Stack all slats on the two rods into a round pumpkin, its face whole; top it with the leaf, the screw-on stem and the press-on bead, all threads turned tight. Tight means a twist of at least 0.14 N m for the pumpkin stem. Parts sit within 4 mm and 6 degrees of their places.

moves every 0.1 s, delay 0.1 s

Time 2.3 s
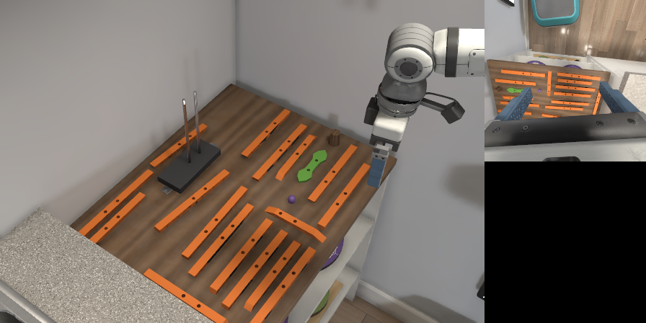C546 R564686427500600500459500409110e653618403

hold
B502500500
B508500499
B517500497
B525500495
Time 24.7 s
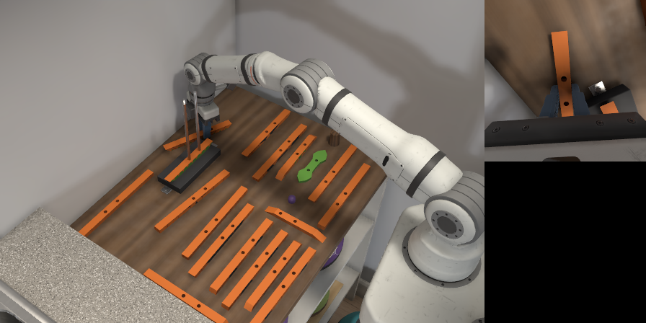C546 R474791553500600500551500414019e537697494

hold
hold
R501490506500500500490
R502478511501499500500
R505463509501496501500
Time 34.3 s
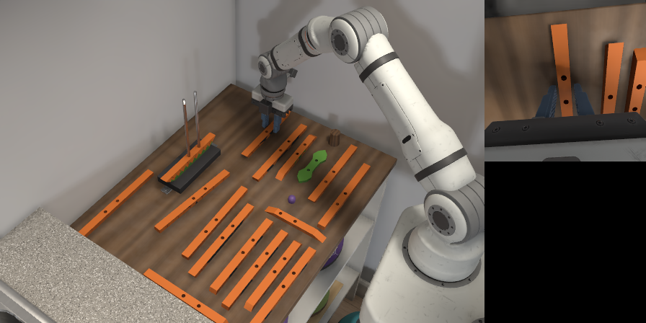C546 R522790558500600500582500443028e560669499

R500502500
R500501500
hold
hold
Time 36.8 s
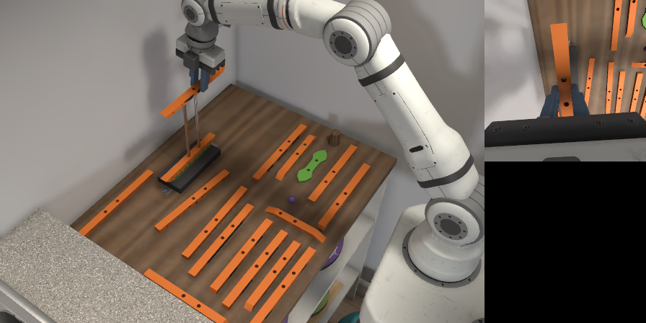C546 R475725526492599506581510443019e551647468

R492504498
hold
R500500500
hold
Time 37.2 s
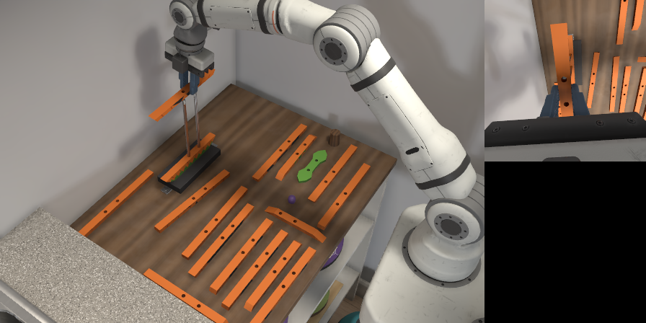C546 R468726525492599506581510443019e548649468

R500501500
R501504500
R501508500
R500511501
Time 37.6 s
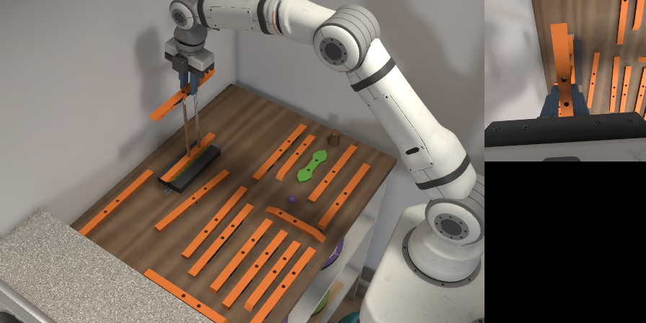C546 R468726525491599506581510443019e548649468

R500512500
R501510499
R502507499
R502505499
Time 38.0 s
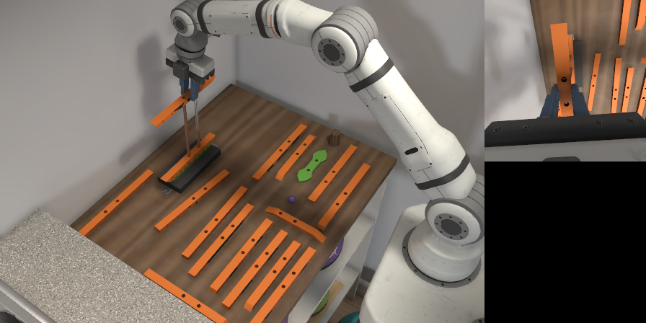C546 R468731525491599506581511443019e547650469

R502506499500499498500
R501509499497499494500
R501512499495500490500
R501510500503500487500
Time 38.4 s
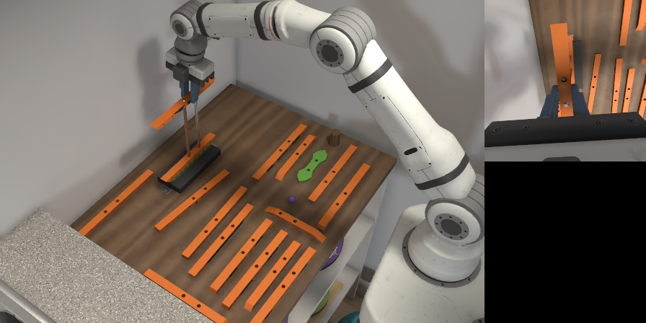C546 R468733525494600505582508443019e546652470

R501505501514500486500
R501500500520500485500
R501499501521500485500
R501499501521500485500
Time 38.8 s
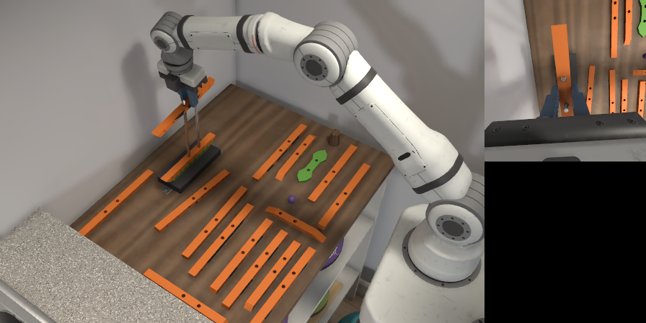C546 R469736525513597519582500443019e539658467

R501498500521500485500
R500498500521500485500
R500498500521500485500
R500498500522500486500
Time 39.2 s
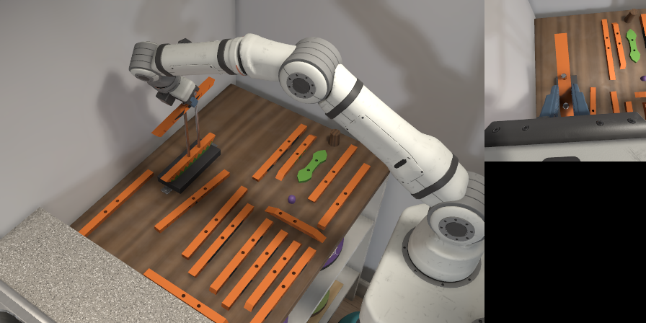C546 R469736525533582546582499443019e532663461

R500499500520500487500
R500502500509500494500
R500508500498500501500
R500518500495500503500
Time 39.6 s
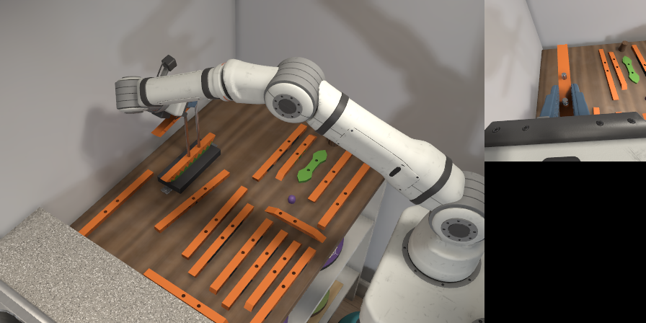C546 R469735525544562564582500443019e526670457

R500525500497500502500
R500535500
R501541500
R500544500
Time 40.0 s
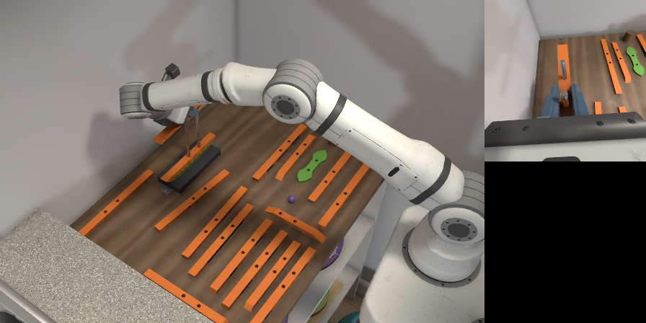C546 R469746525542567561582500443019e525672458

R500544500
R500545500
R500543500
R500536500
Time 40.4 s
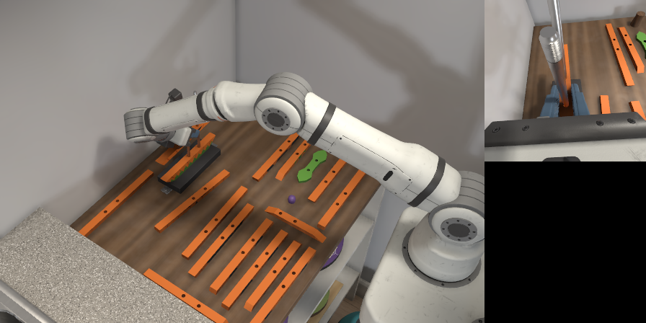C546 R469764525543567561582500443019e521682460

R500527500
R500517500
R500511500500500500510
R500505500500500500509
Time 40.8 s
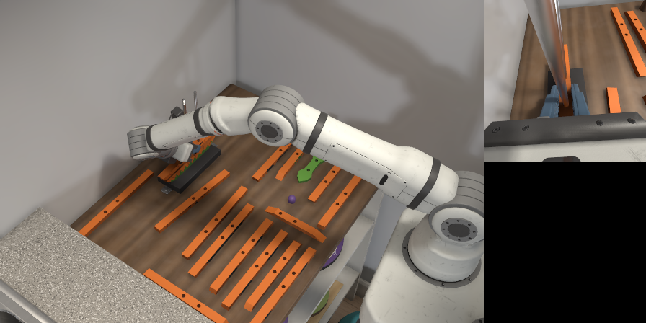C546 R469777525542567561582500443019e518690460

hold
hold
hold
hold
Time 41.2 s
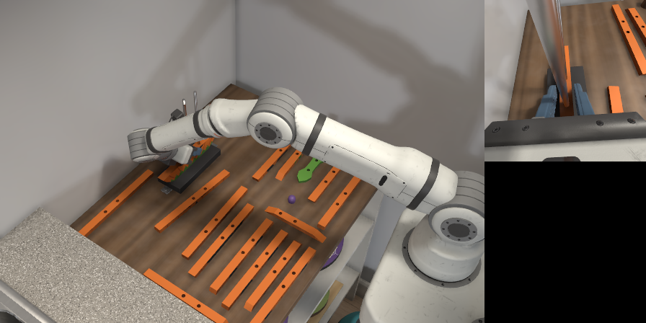C546 R469778525542567561582500443028e518691461

R494490491
R488479481
R486469472
R492467470499500501500
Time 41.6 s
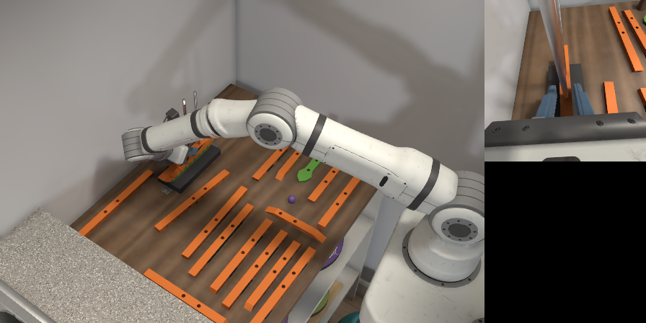C546 R466773520542567561582500443028e518689458

R514475475496500503500
R538485482493500505500
R553494490490501506500
R555500493488501508500
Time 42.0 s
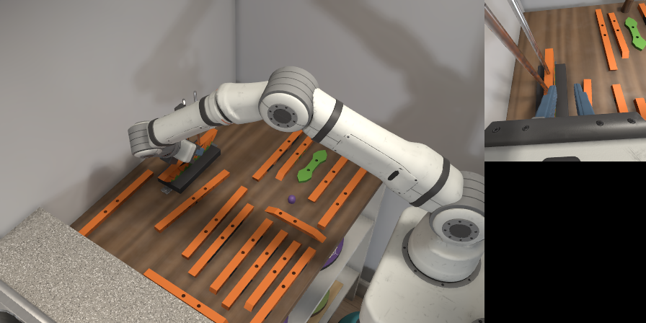C546 R474764511539573557582500443028e523672453

R554504495488500508500
R554505496488500508500
R554506497487500508500
R554507498487500509500
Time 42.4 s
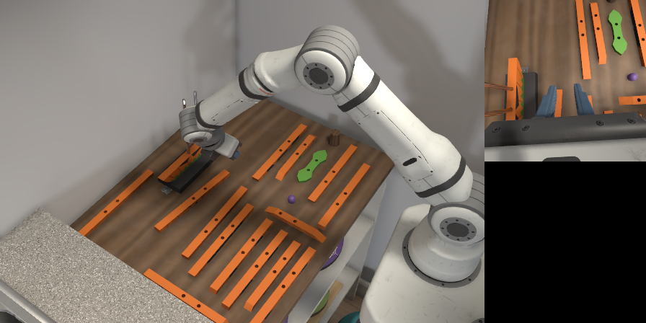C546 R497765509529585543582500443028e538652456

R554508499487500509500
R553508499487501508500
R553509499488501508500
R553510499488500508500
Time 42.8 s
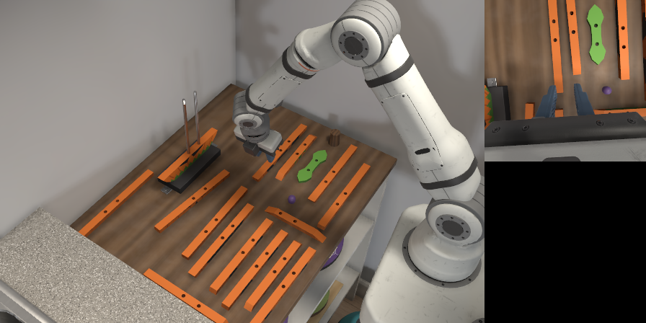C546 R519769509518595526582500443028e554641461

R553510499488500508500
R552511500487500508500
R550512501488500508500
R548513501490500507500
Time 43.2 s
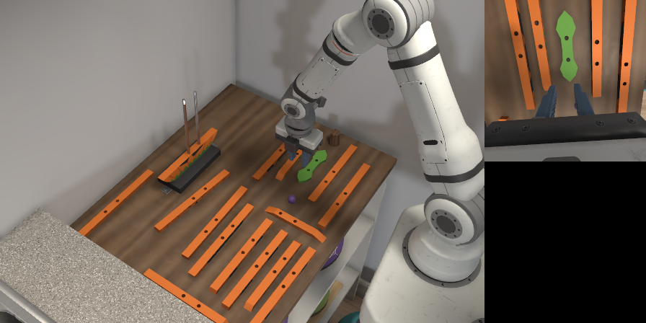C546 R541773509506599509582500443028e568635467

R543514501493499505500
R536514501496499502500
R525514501
R516512500499500500500
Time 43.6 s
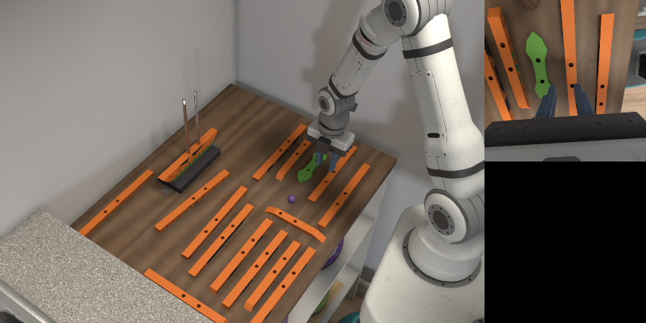C546 R558779510500600500582500443028e578636476

R507507501500500500500
R503503500
hold
hold
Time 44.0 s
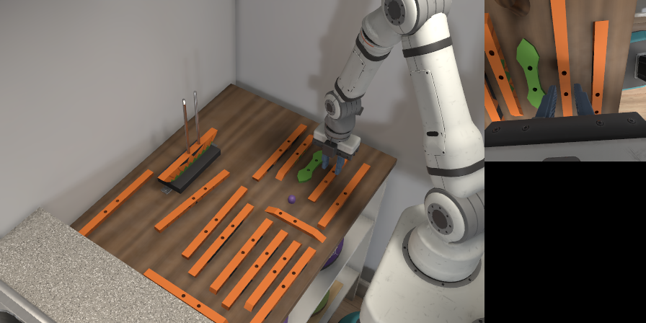C546 R561782510500600500582500443028e578637479

R499510499
R499520498
R499521499
R500516500
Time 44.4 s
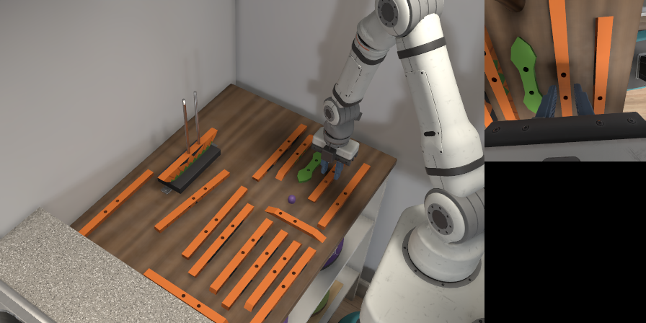C546 R561787510500600500582500443028e576640482

R500509499
R500505500500500500485
hold
R500501500
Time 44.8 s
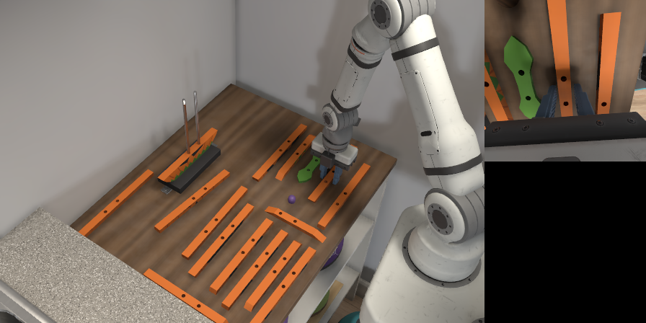C546 R561791509500600500582500443025e574643485

hold
hold
hold
R498485500500501500500
R495469501500504500490
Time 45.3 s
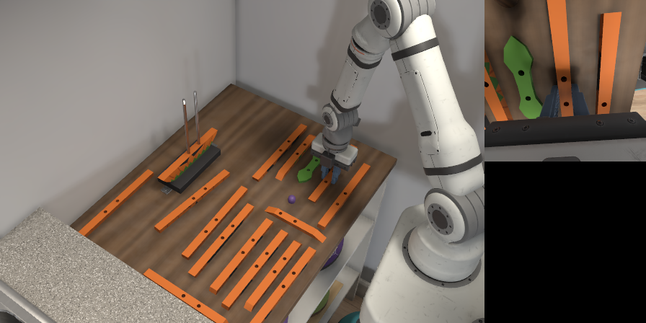C546 R561791509500600500582500443019e574644485

R485458503500514500500
R474457504500525499500
R467461506499535499500
R466466505499541499500
